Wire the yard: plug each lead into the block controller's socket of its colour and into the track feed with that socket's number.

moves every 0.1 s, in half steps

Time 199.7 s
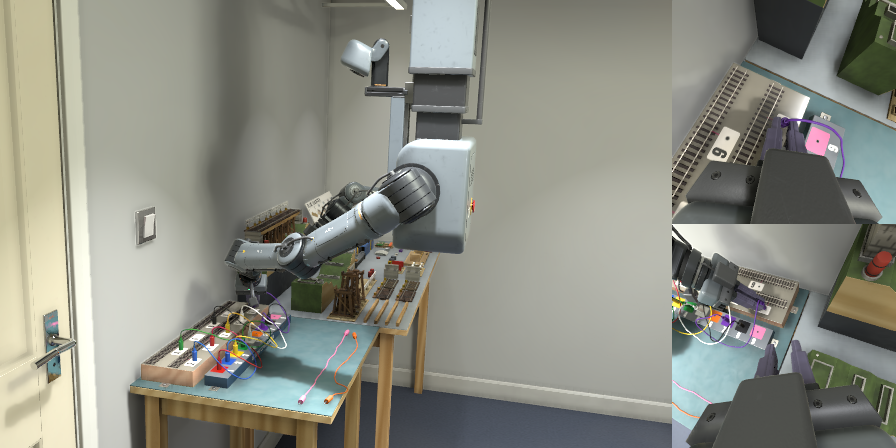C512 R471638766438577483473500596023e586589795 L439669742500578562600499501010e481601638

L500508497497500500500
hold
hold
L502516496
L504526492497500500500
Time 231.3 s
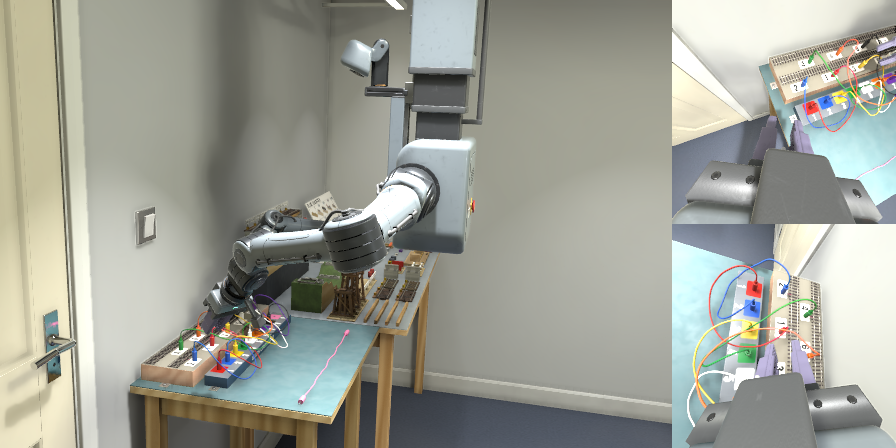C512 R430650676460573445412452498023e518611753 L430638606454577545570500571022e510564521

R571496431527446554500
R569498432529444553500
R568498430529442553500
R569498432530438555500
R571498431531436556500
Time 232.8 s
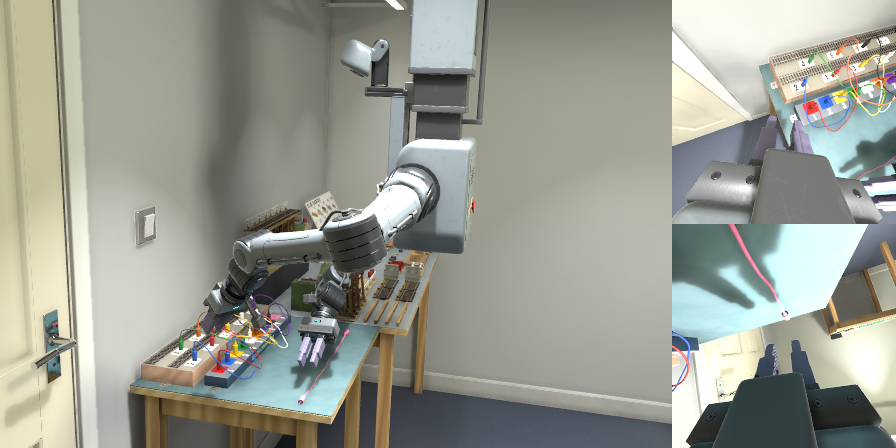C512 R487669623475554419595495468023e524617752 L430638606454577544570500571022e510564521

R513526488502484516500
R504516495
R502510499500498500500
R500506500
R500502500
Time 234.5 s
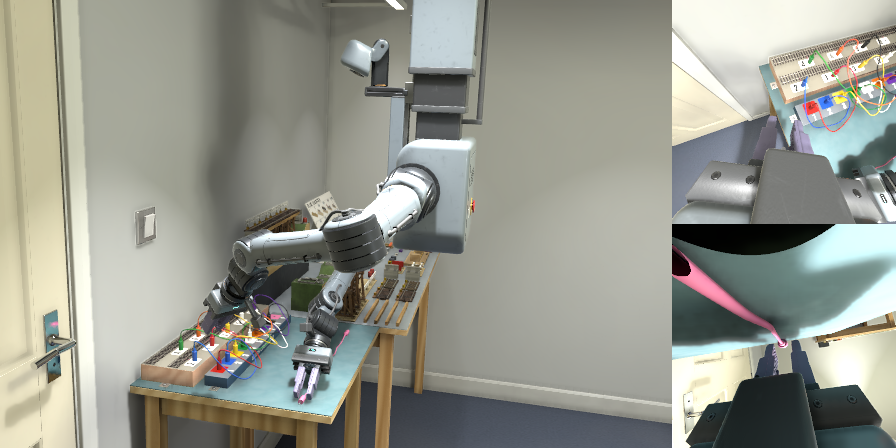C512 R485682608481553417597500477023e520620734 L430638606454577544570500571022e510564521

R499510498
hold
hold
R498502501500500500478
hold
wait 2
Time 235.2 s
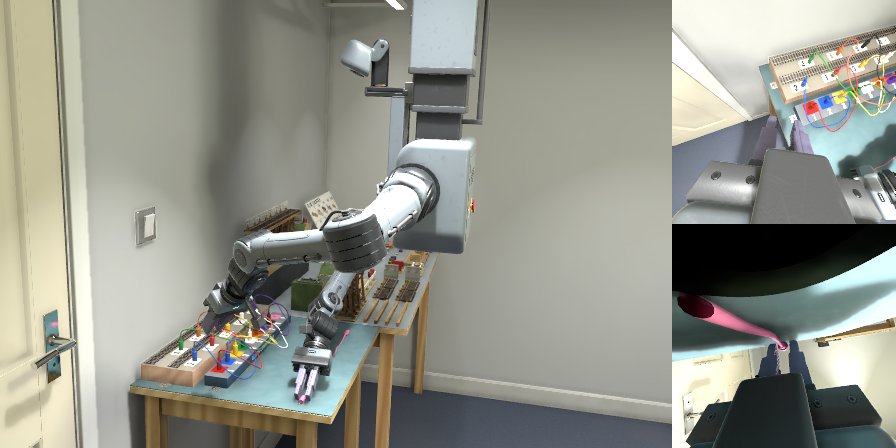C512 R484682608481553417597500477012e520621734 L430638606454577545570500571022e510564521

hold
hold
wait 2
R501498502
R501490502
R500470503502502499500
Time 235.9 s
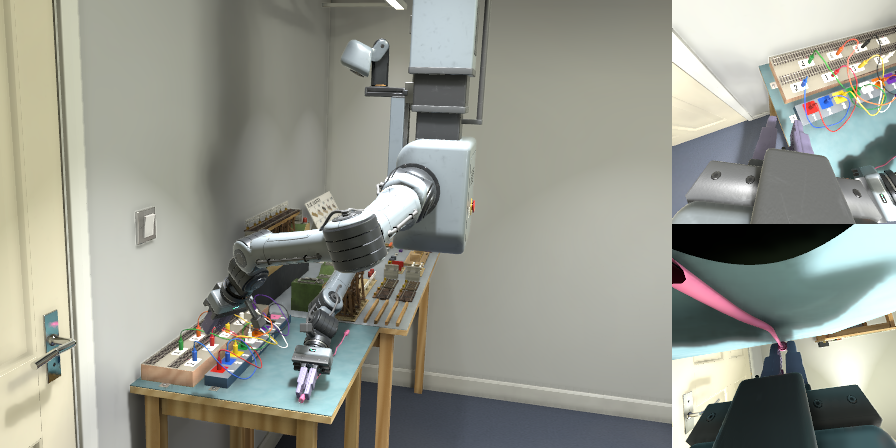C512 R485681608481553417597500477011e520621734 L430638606454577545570500571022e510564521

R498450507500504497500
R495428521499512488500
R491412539497524475500
R485412563494540462500
R480422584492552452500
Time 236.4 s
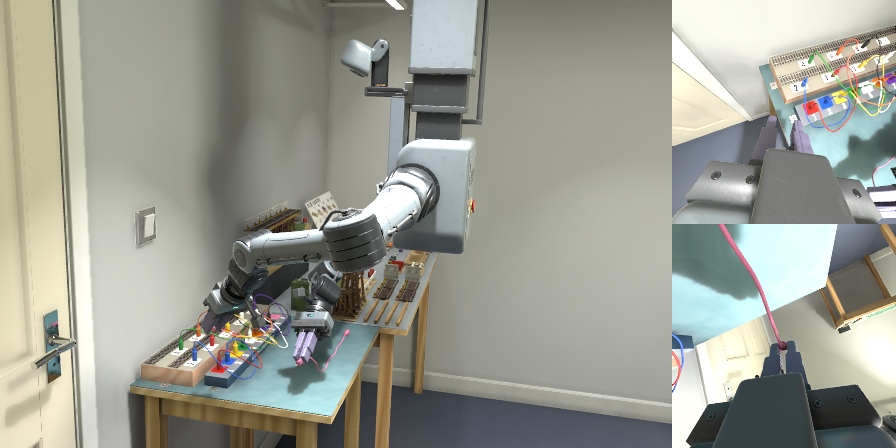C512 R482660620473556422586478455011e521617746 L430638606454577545570500571022e510564521

R479444597490560445500
R477464601487564445500
R479484603484568445500
R479498603481570444500
R479504603480570445500
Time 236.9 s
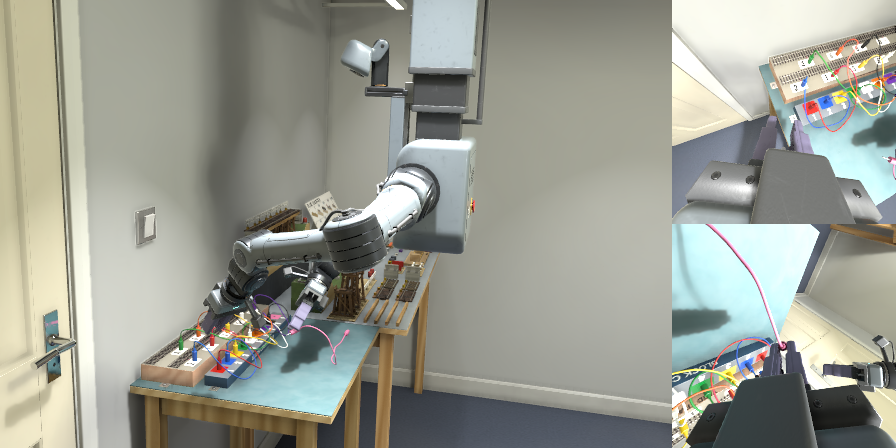C512 R476653648460564435522438425011e533616762 L430638606454577545570500571022e510564521

R479504603478570449500
R480502604477572452500
R480504604476574453500
R479504603472574456500
R479502603471576457500
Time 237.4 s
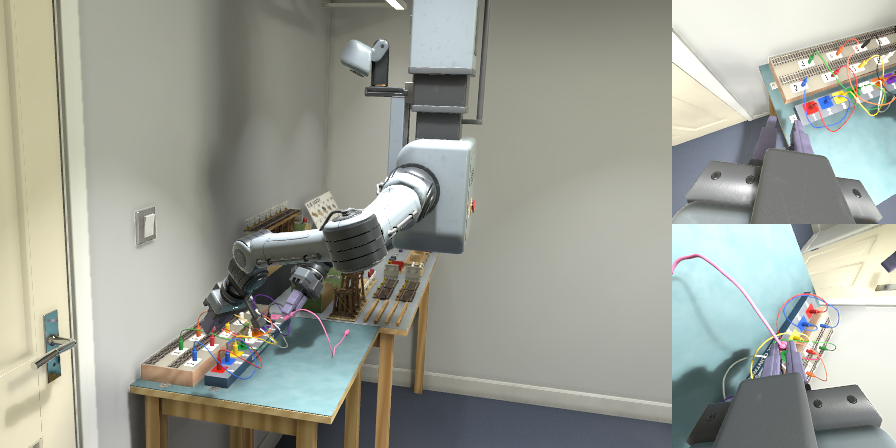C512 R469653677450571451446430454011e546614773 L430638606454577545570500571022e510564521

R480502604471576457500
R480502604469578461500
R481502603468578464500
R483502602467578465500
R480502604468580466500
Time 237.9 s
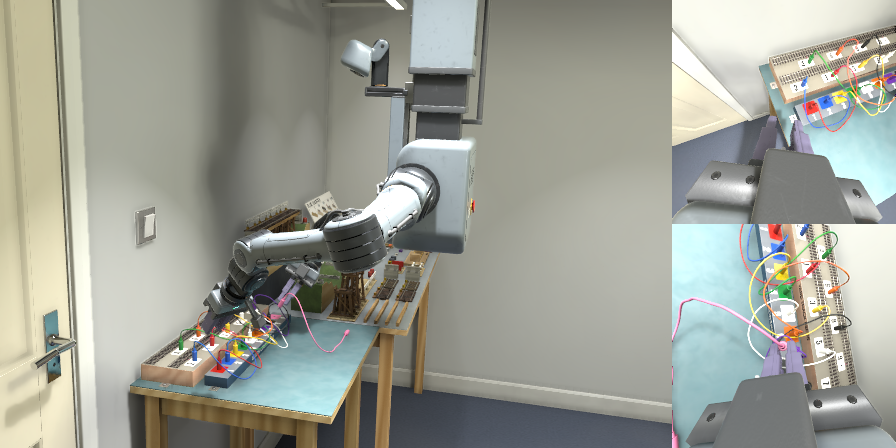C512 R464654705447578467416454528011e554610781 L430638606454577545570500571022e510564521

R480504604467582469500
R481504603467582472500
R483506602467582475500
R484518593469576478500
R488532581471566481500
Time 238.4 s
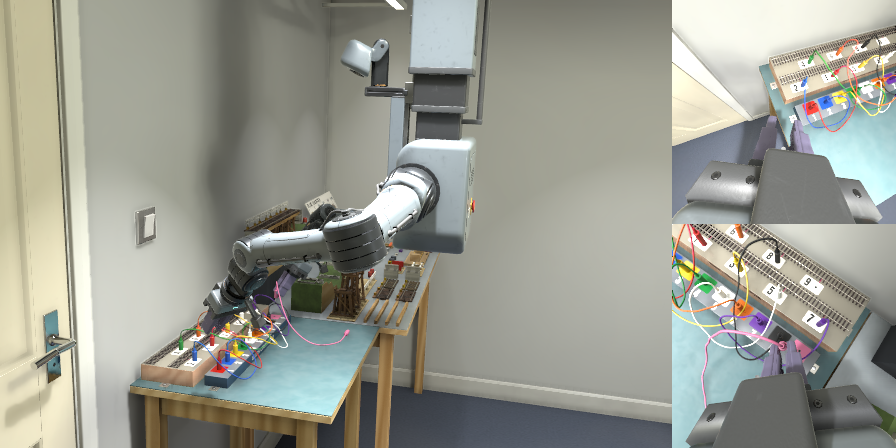C512 R459657733448584482455490589011e558607784 L430638606454577545570500571022e510564521

R491544559481548487500
R494548536490530493500
R496544515495516496500
R498534504
R500524500
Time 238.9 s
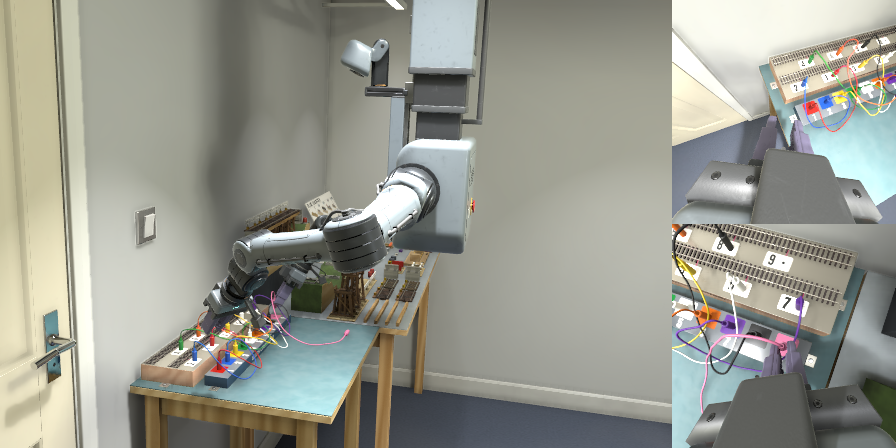C512 R457668740450585486474500596011e560610782 L430638606454577545570500571022e510564521

R502514499
R500506500
R500504500
hold
hold
hold
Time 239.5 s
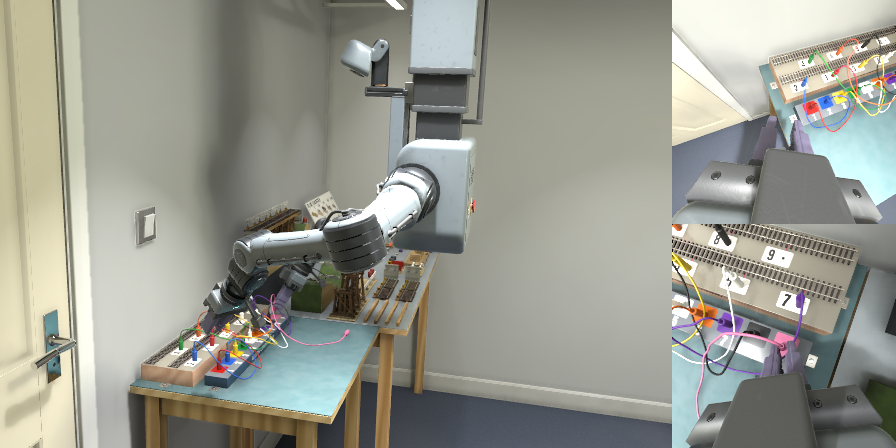C512 R458670740450585486473500596011e561610782 L430638606454577545570500571022e510564521

R497504500498500501500
R497508500498502501500
R499508498
R500508500
R500508500
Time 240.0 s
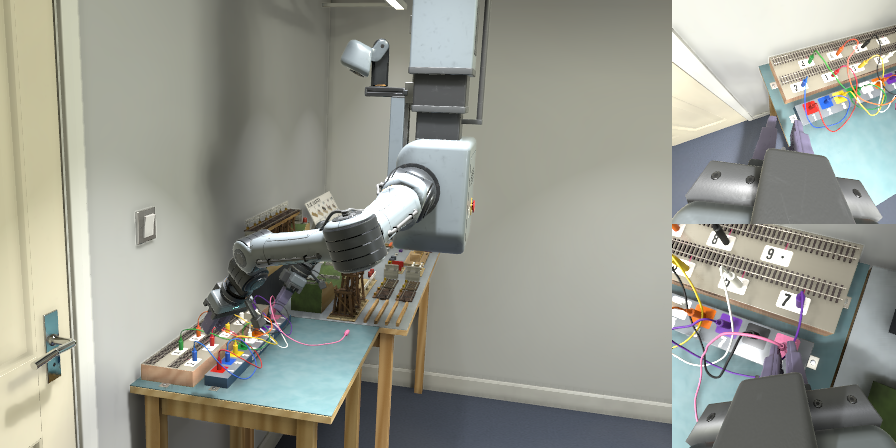C512 R457672740449585486474500597011e562611781 L430638606454577545570500571022e510564521

R500508500
R502508499
R503508500
R503508500
hold
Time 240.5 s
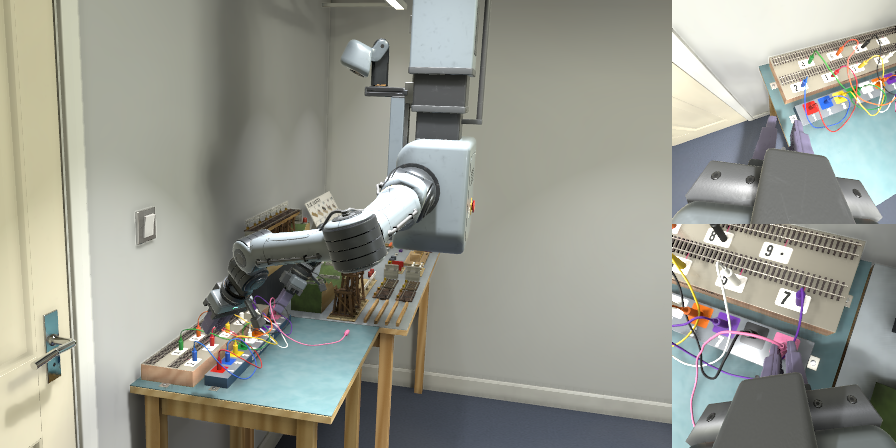C512 R457673740448585486474500597011e562611781 L430638606454577545570500571022e510564521

hold
R504514499500498497500
R507524500502498496500
R509528498
R512530499501500494500
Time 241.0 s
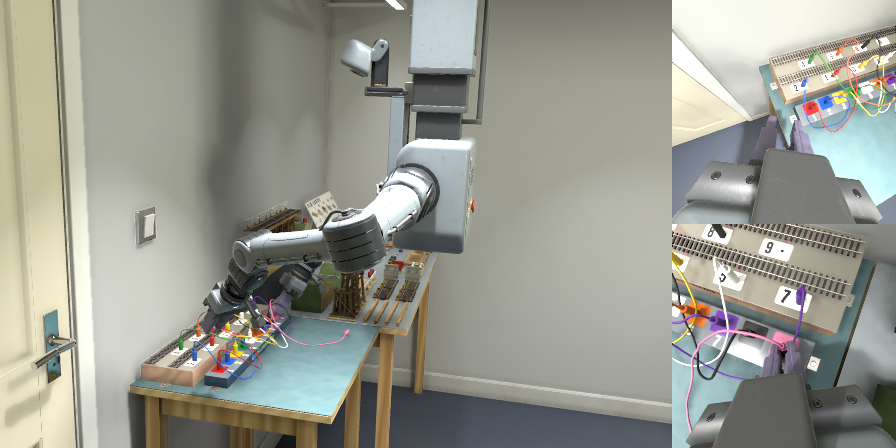C512 R457675740448584486473500596011e563612781 L430638606454577545570500571022e510564521

R512530499
R513528498
hold
hold
R509520498
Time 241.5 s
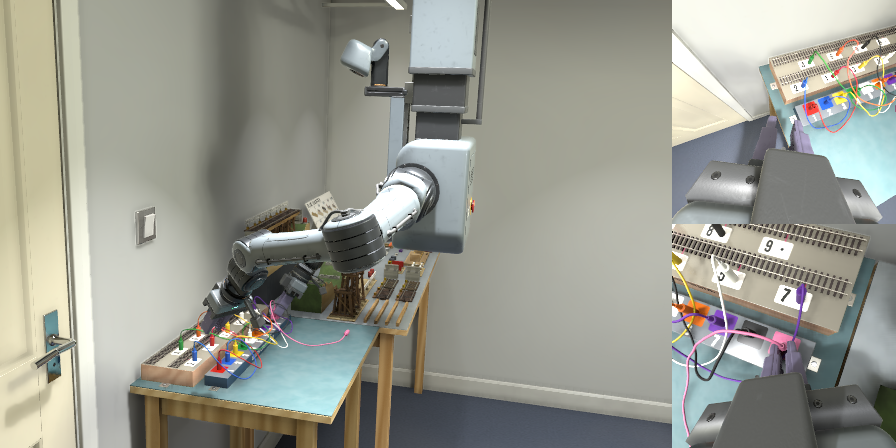C512 R457675740448584486474500596011e563612781 L429638606454577545570500571022e510564521

R504510499501500494500
R500504500500500497500
R497498500
hold
hold
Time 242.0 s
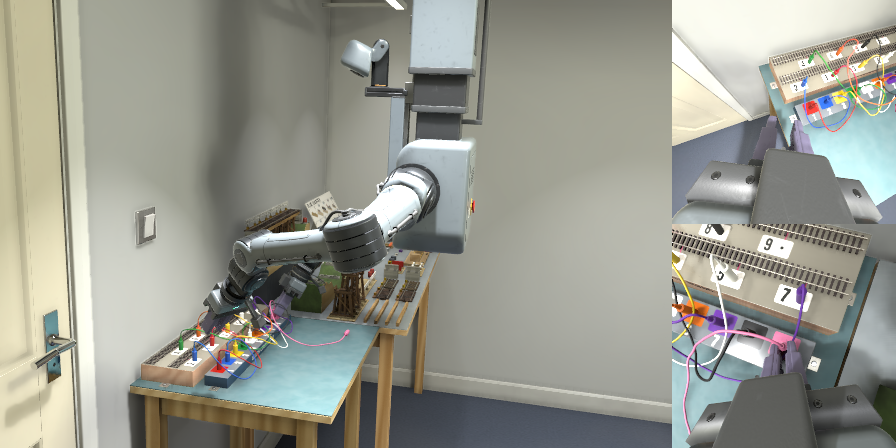C512 R457675740449585486473500596011e562612781 L430638606454577545570500571022e510564521

R498496501498502501500
hold
hold
R497498500501500502512 L502500506498504501500
R497500500 L508500514496510505500
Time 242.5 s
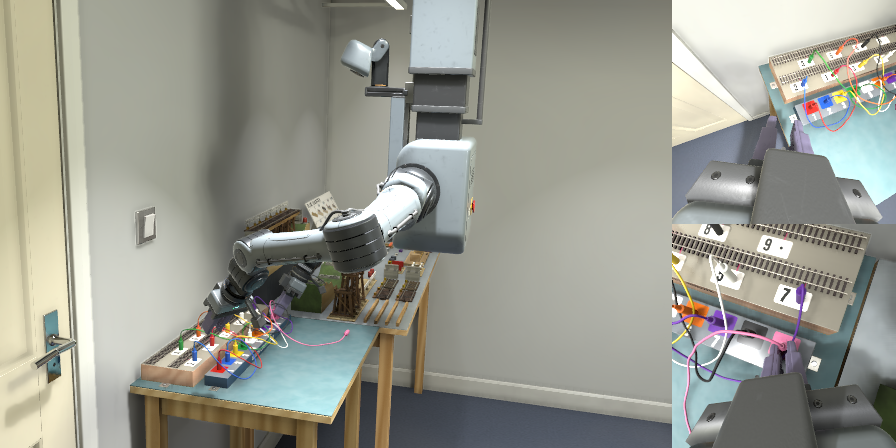C512 R457675740449585486474500597011e562612780 L430638606455577545571501571022e509564521

R497502500498500501500 L520500535494524512500
L536500556487540519500
L550500578481556529500
R503500500 L563498595480568537500
L567498605478574541500
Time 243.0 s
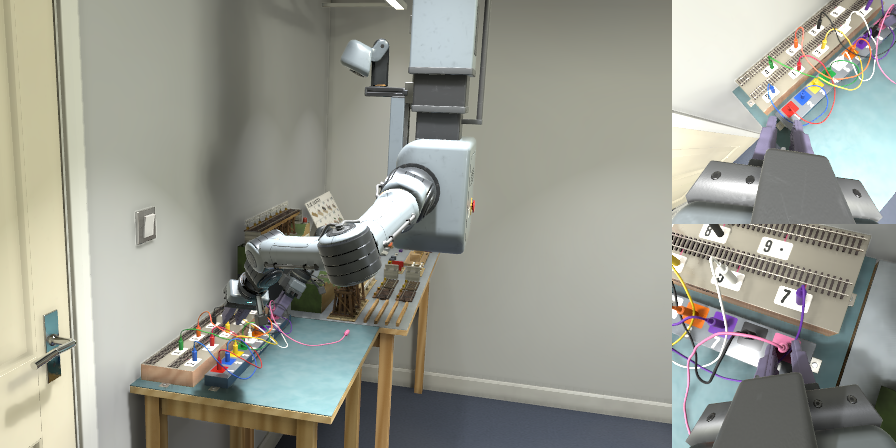C512 R457675739449585486474501597023e562612780 L441638624459574553591527533022e507572523

L569500608479576545500
R504496502 L571498609480576547500
R510486503 L573498606483576547500
R519464506 L570498602484576549500
R528442507 L567500597485574551500
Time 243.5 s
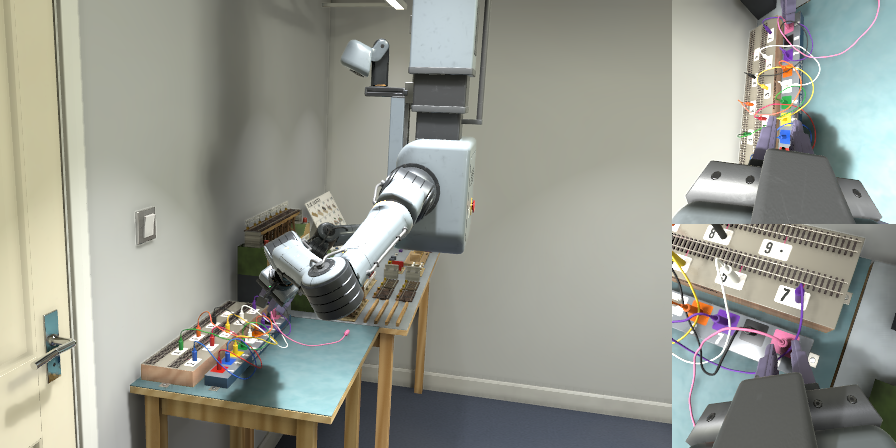C512 R459671740449585486474501597023e564610782 L460638653470569566567564463022e499591534

R534420512 L566498593489574553500
R533404518 L567498587492574553500
R529400536499500506500 L565498581494572552500
R523406555497500510500 L565498579495570554500
R523426575495498511500 L564500574499570556500
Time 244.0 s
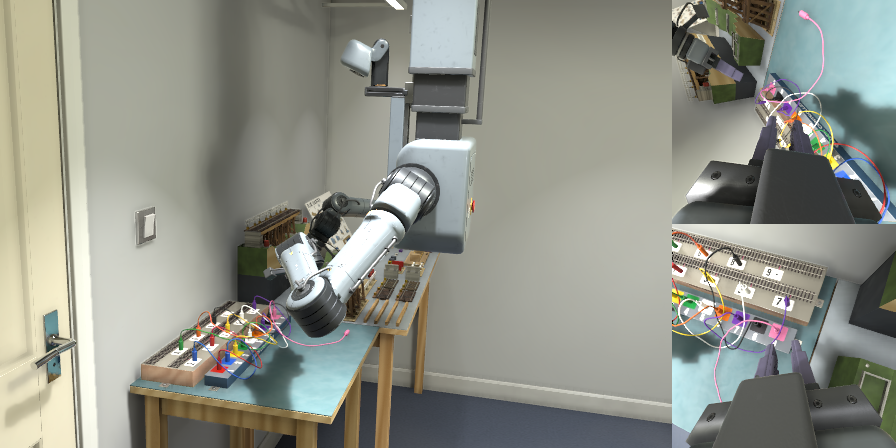C512 R467647749445582486474500597023e571596793 L478637678486564575491575434022e492605550

R522448583497498512500 L563504568501570556500
R519470573497498512500 L561516562503568558500
R513486555498500511500 L560534558505568558500
R507496530498500507500 L559556553510568557500
R501500512 L558572552513566558500
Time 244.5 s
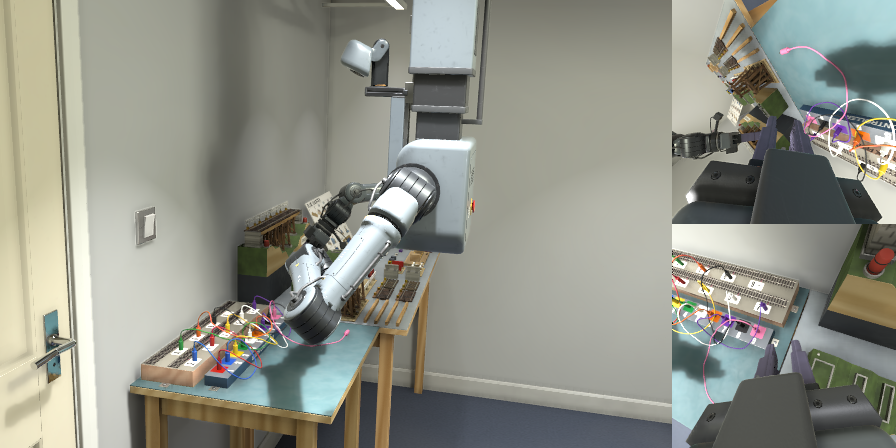C512 R471639765438577483473500596023e585576800 L495645695504559581420551467022e491614564

L558582552515564558500
L557586550516562555500
L549578543516554548500
L538564534514542539500
L524546522509528526500
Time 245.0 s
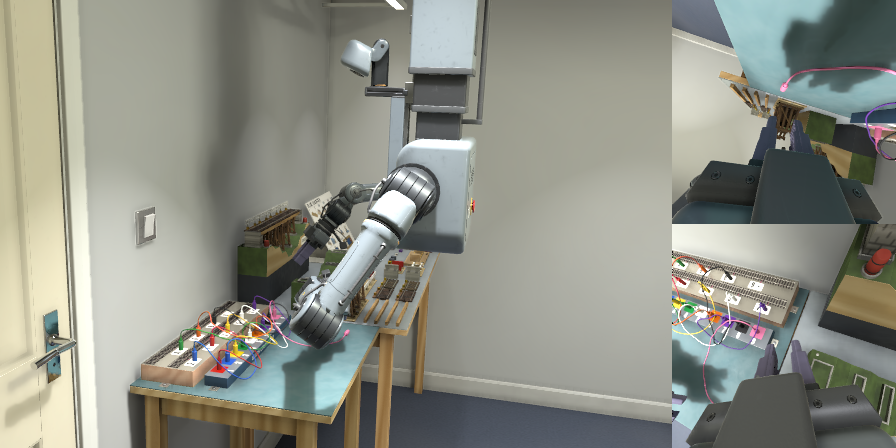C512 R471639766438576482473500596023e586576800 L509666708521553582402507521022e493622576

L513532511505516514500
L505522504
L502516499
L500508500
L498504501
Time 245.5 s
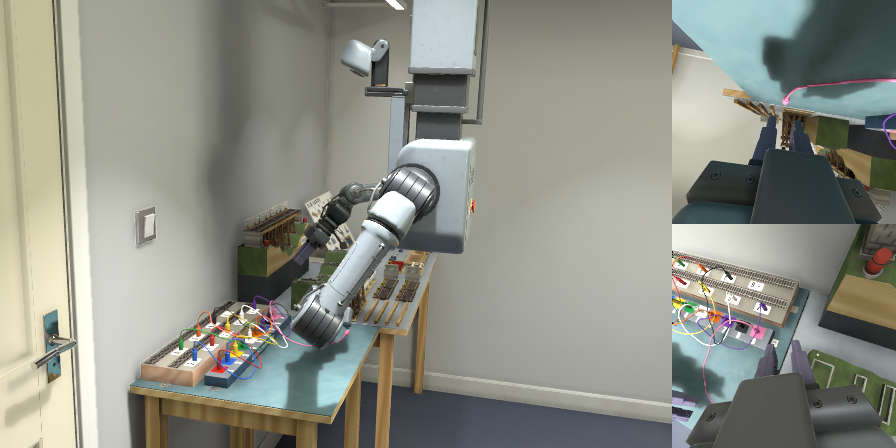C512 R471639766438576482473500596023e586576800 L511672710523553581404500527022e493623579

hold
hold
L501500504
L504502512
L509508528
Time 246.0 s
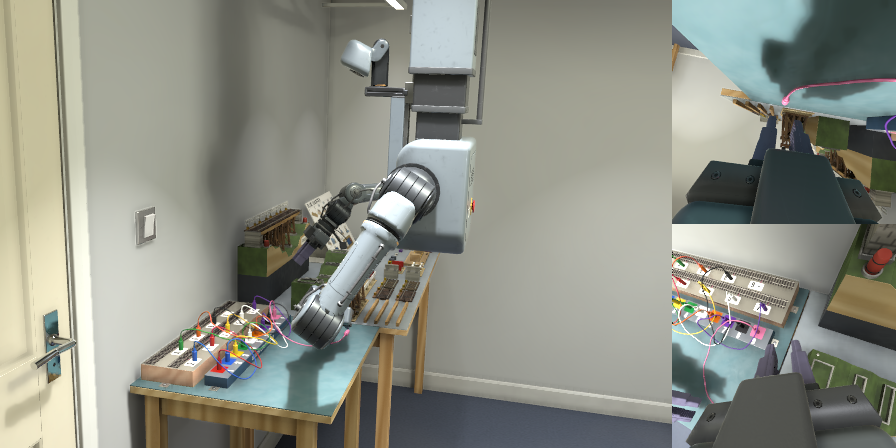C512 R471639766438576482473500596023e586576800 L511672712523553581404500527022e493623580

L512516543501500502500
L515528551
L513536548
L509536533
L505530516
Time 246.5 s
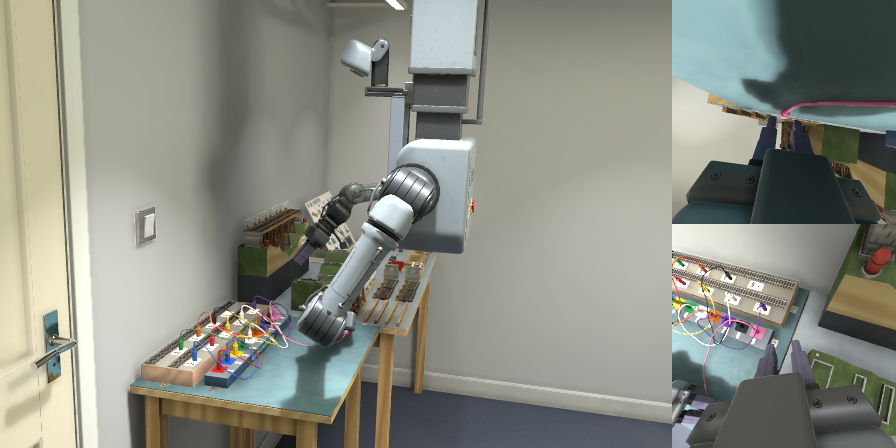C512 R471639766438576483473500596023e585576800 L514681724523553582404500528022e496627592

L502522506
L500512500
hold
hold
L500502500500500500478
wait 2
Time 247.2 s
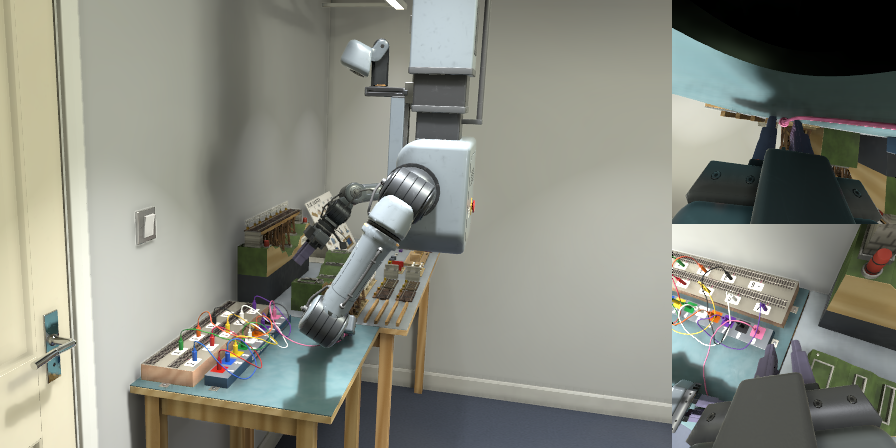C512 R471639766438576482473500596023e586576800 L514682724523552582404500527022e497628593

hold
hold
L497502500
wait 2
L499498498
L499490498
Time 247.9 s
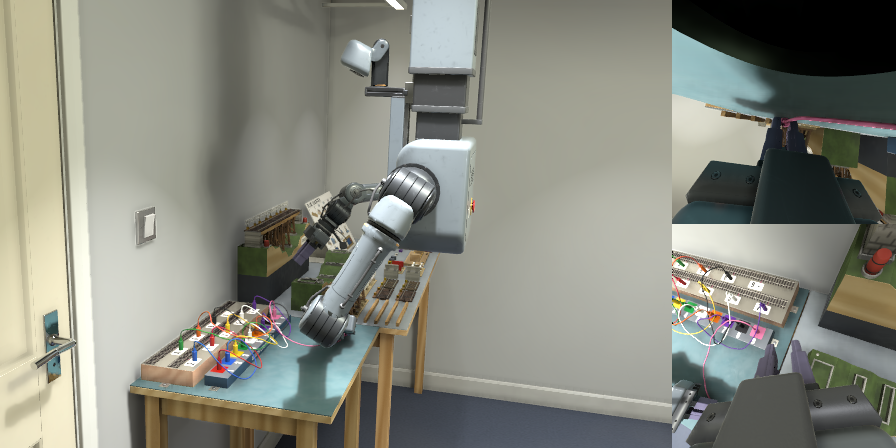C512 R471639766438576482473500596023e586576800 L514682724523553582404500527010e497628593

L498472501
L496452501499498498500
L488432497496496491500
L478418494491492482500
L460412492484486472500
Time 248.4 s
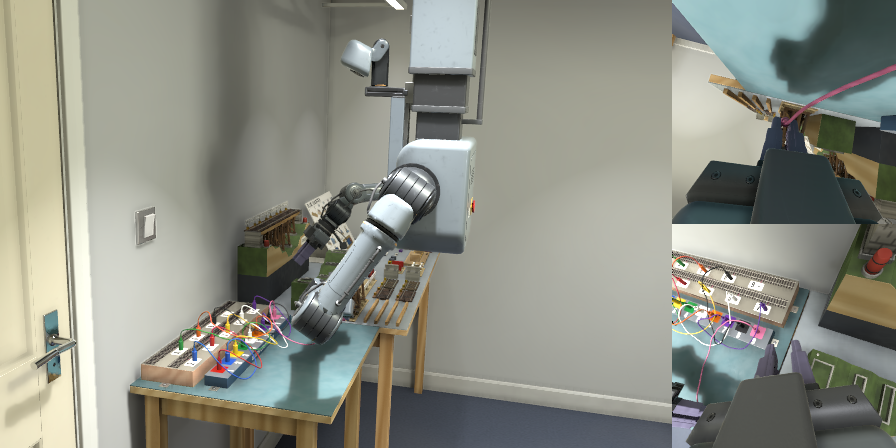C512 R471639766438576482473501596023e586576800 L511668723524554581403507524010e492624591

L446416490480480463500
L435428489475474456500
L431442487473472453500
L429464485473470453500
L429484485471468454500
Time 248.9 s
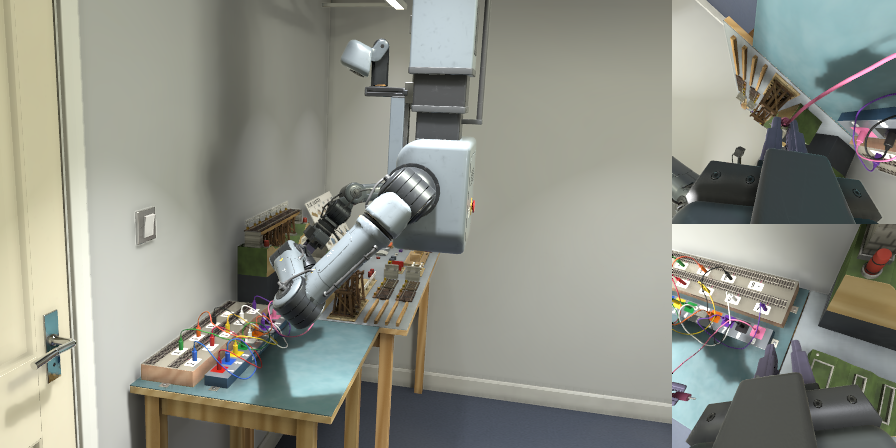C512 R471639766438576482473500596023e586576800 L494650719528560575412548494010e482616594

L431494487470468455500
L430498489471466457500
L430502492469460458500
L430504497470454460500
L430502502473446460500
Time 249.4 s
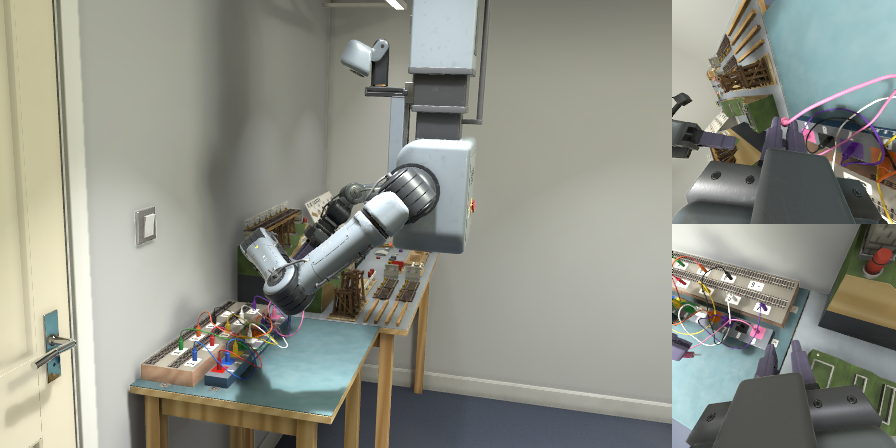C512 R471639766438576482473500596023e586576800 L476650716530567568444570456010e476611600

L430502507473440460500
L431502511473436460500
L431500514475432459500
L431502518478426459500
L434502521480420460500
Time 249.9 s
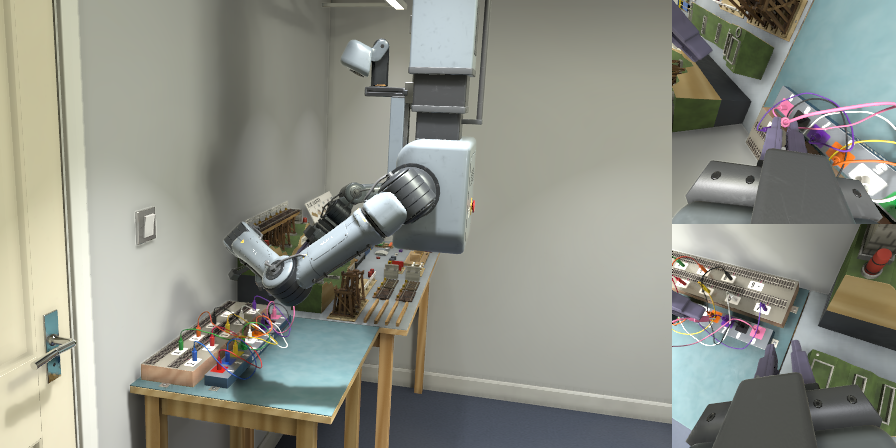C512 R471639766438576482473500596023e586576800 L455650719516574565519563424010e475608608

L433500527483412460500
L433500530485406459500
L434502531489404458500e517504550
L434502531493404460500e520502555
L435506530496404461500
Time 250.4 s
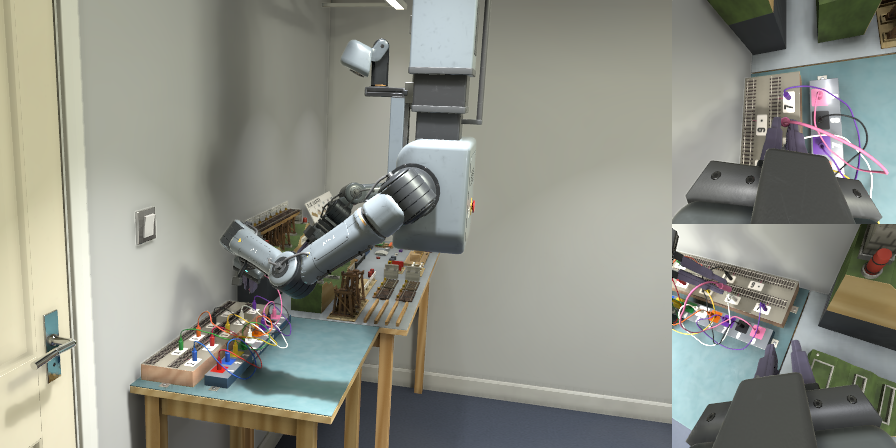C512 R471639766438576483473500596023e585576800 L436651727491580559590532470010e478608621

L436510527500404463500
L442522525502410466500
L449534522503420470500
L463542517503442480500
L475544511503464488500
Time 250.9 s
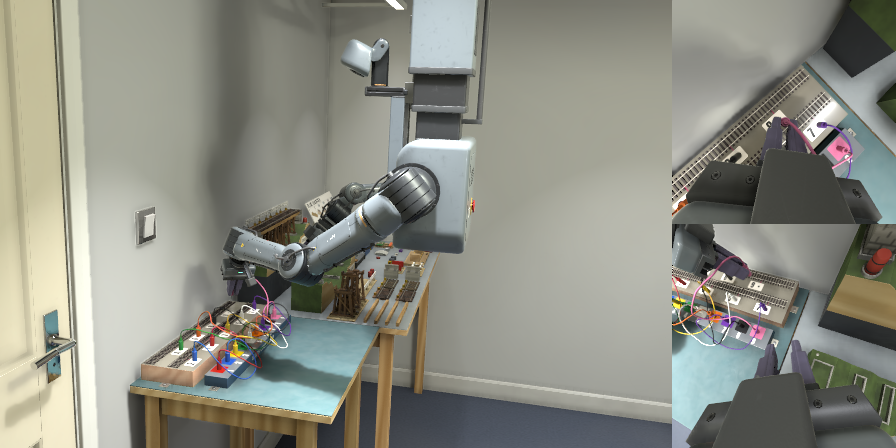C512 R471639766438576483473500596023e586576800 L422658733475585547590502543010e482605635

L488540504502482496500
L496532501500494500500
L500522500
L500512500
L500508500
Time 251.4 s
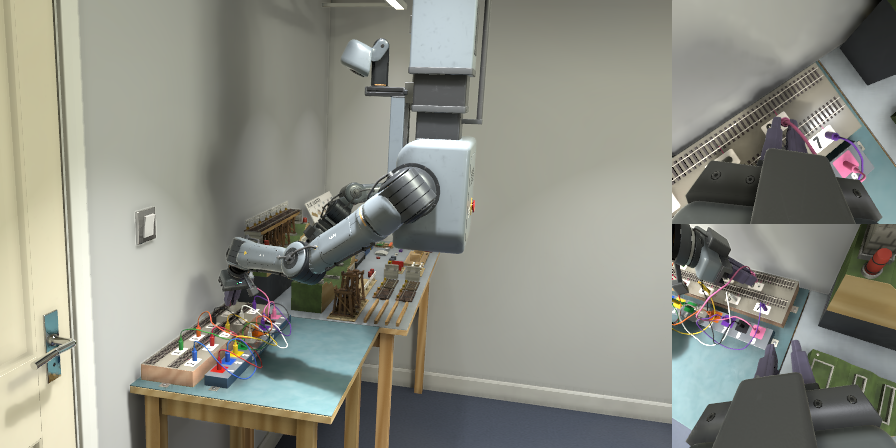C512 R471639766438576482473500596023e586576800 L420666734474585545586500551010e483605637

L500506500
hold
hold
hold
L497504500502500499500
L497508500
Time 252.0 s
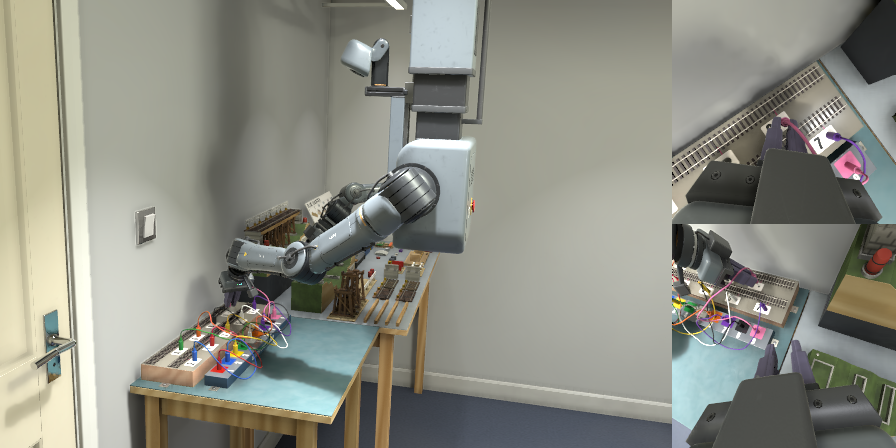C512 R471639766438576482473500596023e586576800 L420667734474585545586500551010e483605637

L499508498
L500508500
L500510500
L500508500
L502508499
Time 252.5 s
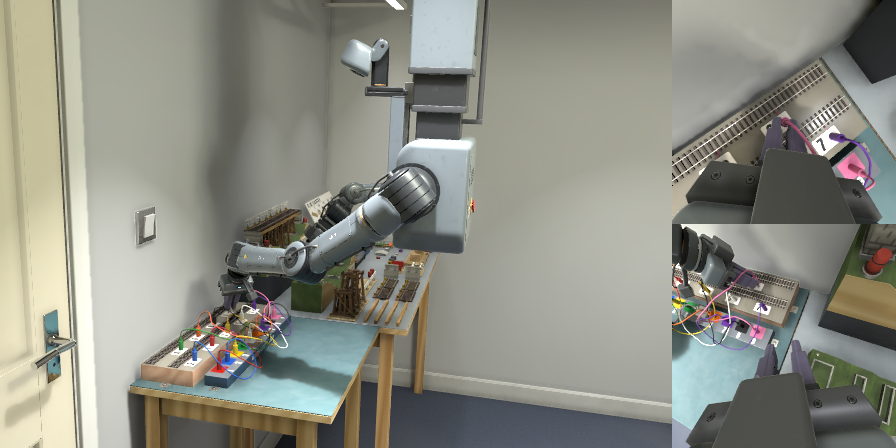C512 R471639766438576482473500596023e586576800 L420669734474585546586499551010e484605638

L500510497
L500508497499500498500
hold
hold
L502516496
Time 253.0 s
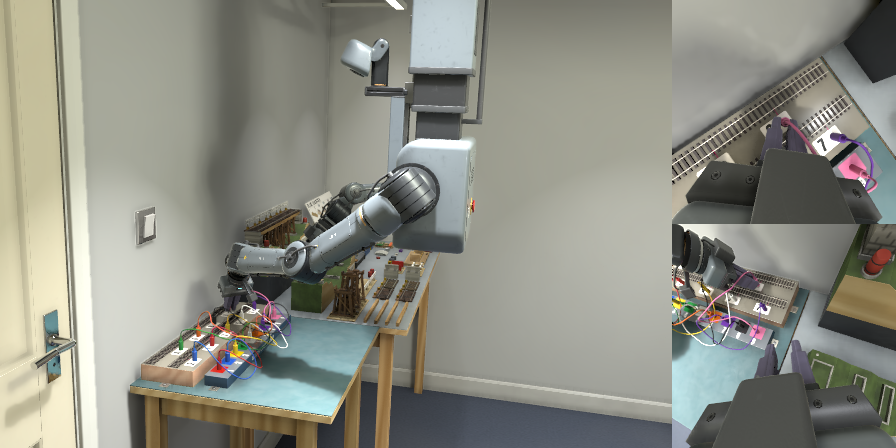C512 R471639766438576482473500596023e586576800 L420670734474585546586499551010e484605638

L502526493497500500500
L506530491496500498500
L507534490
L506532488493498498500
L508534487
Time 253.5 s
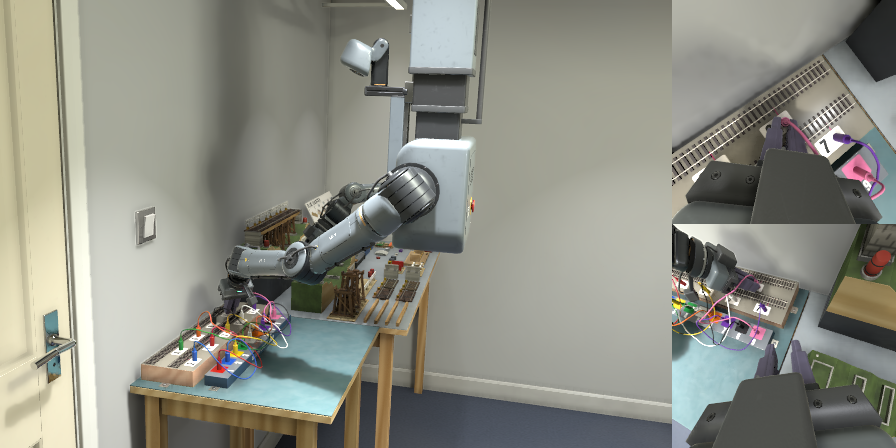C512 R471639766438576482473500596023e586576800 L420672734474585546586499550011e484606638

L508534487
hold
hold
L504522492495500496500
L502512496496500498500
L500504497499498498500
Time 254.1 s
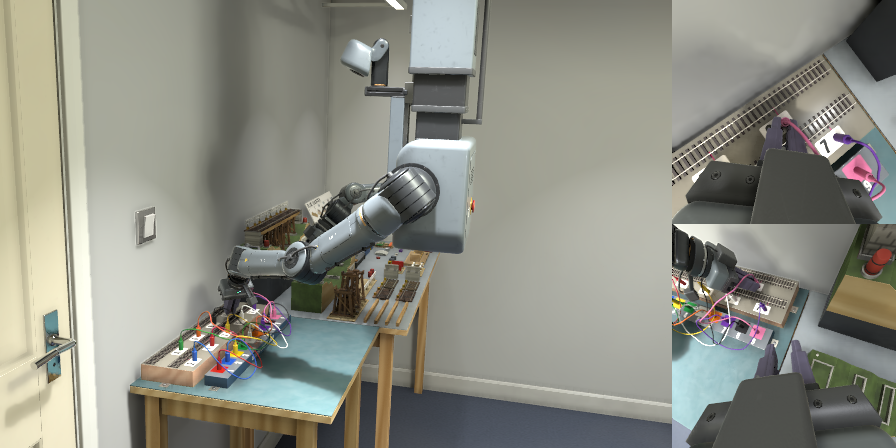C512 R471639766438576482473500596023e586576800 L420672734474585546586499550010e484606638

L498498501
L498496501
L498496501500500500500
hold
hold
Le493492498
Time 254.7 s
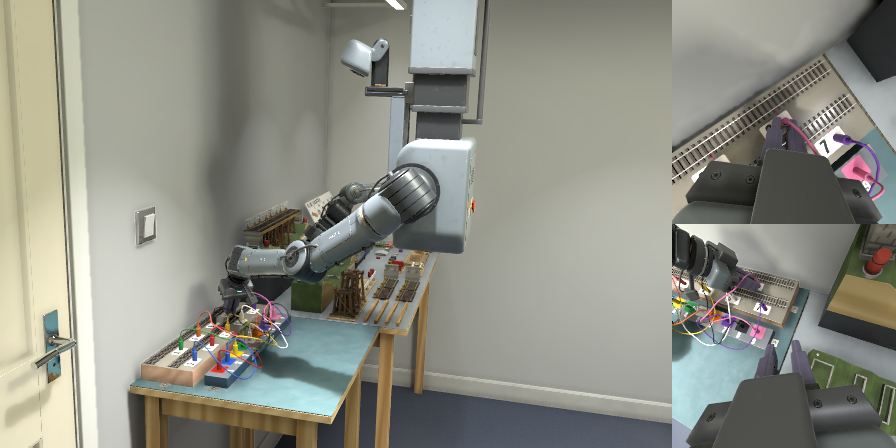C512 R471639766438576482473500596023e586576800 L420672734474585546586499551010e484605639

Le483482497
Le480478497
L498496501e480476497
R500500500 Le482476499
Le483476500
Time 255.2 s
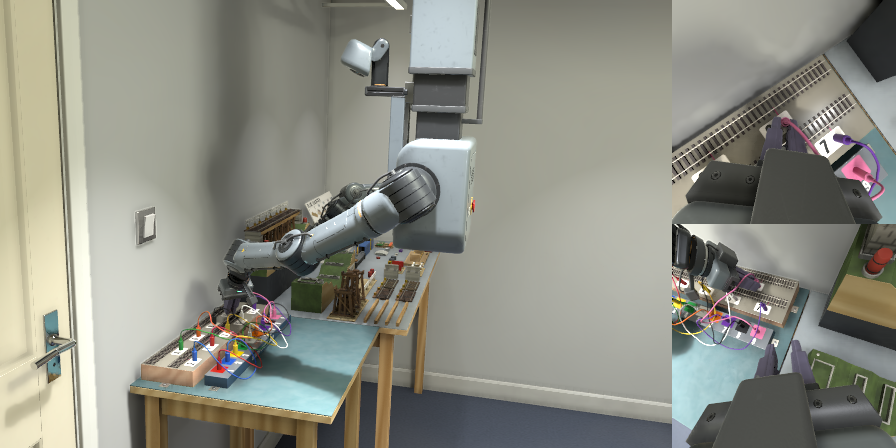C512 R471639766438576482473501596023e586576800 L420672734474585546586499551010e479599639

Le483476500
Le486476501
Le487476502
Le488476501
L498496501501500502512
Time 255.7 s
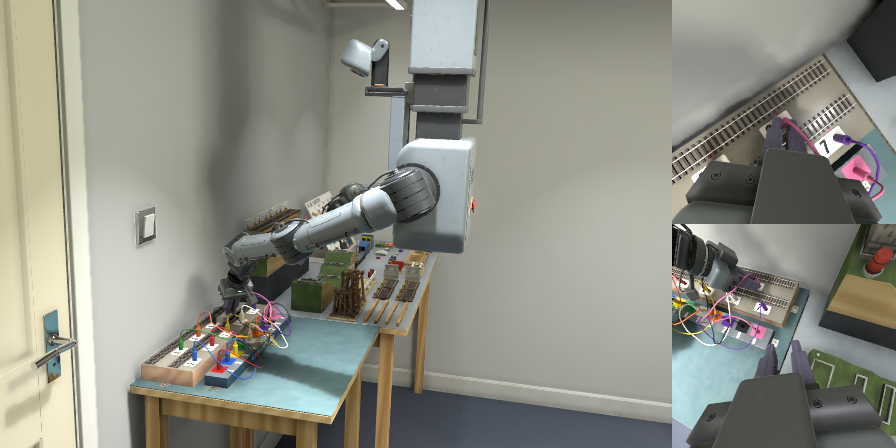C512 R471639766438576482473500596023e586576800 L420672734474585546586499551010e476592640

L498498501
L498500501
L498500501500500500500
hold
hold
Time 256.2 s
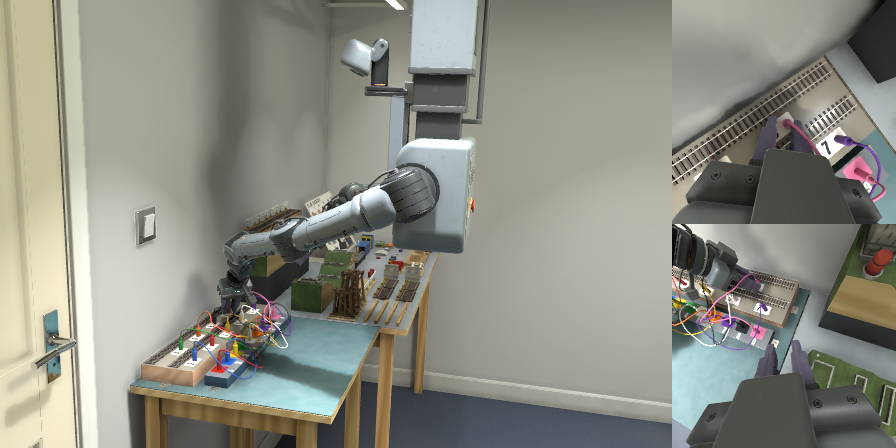C512 R471639766438576482473500596023e586576800 L419672734474585546586499551022e476591640

hold
hold
L504500499
L506494495
L508480487e478496467
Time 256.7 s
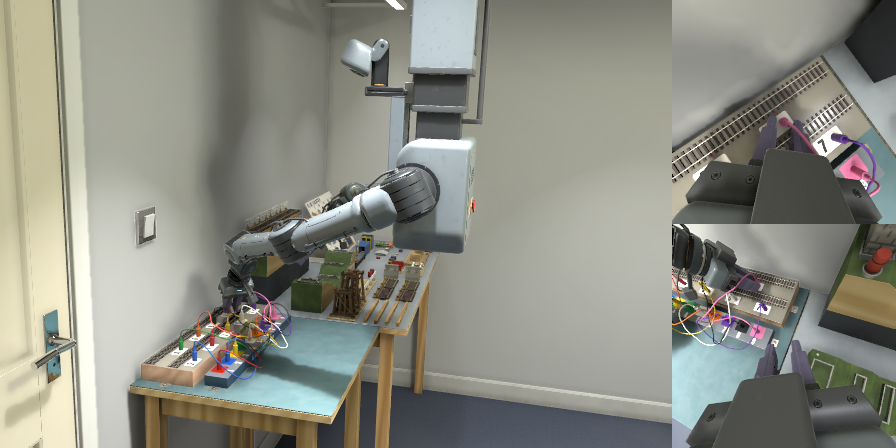C512 R471639766438576482473500596023e586576800 L421671733474585546586499551022e475592639

L511460475
L515442467
L520438463
L523438461
L526442458
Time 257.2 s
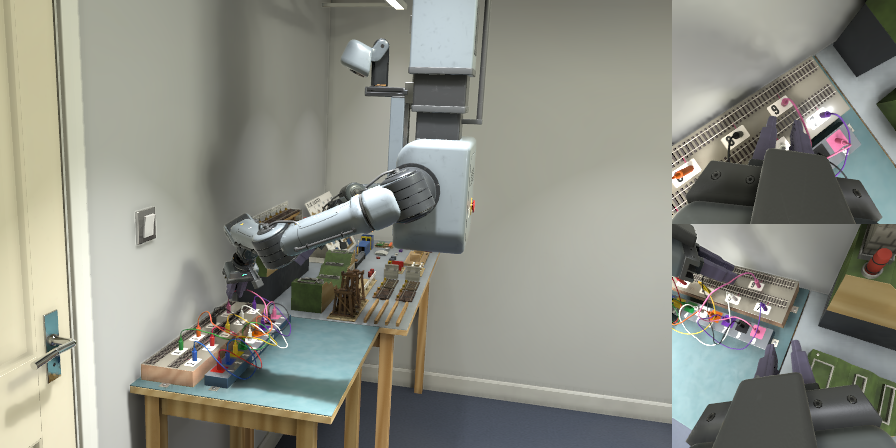C512 R471639766438576482473501596023e586576800 L426655724474585546586499551022e467591622

L530444453
L536444448
L536446448e486490448
L531454455e485478456
L522464466e487480469
